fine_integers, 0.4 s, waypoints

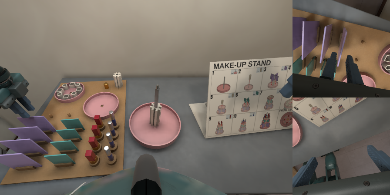R 302 -351 319, -1 -1 -100, -16 -99 1, 110. L 396 410 148, 0 1 -100, 100 8 0, 22. Base. Camera 111 0 498, 71 0 -70, 0 -100 0
30178,-35065,31949,31224,-2452,-120,11000,39625,40969,14801,-21224,-23105,-77,2155,0,0,0

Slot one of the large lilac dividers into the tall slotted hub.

30195,-35088,31932,31223,-2451,-120,11000,39655,40969,10034,-21264,-23148,26,2155,8,-5,-1
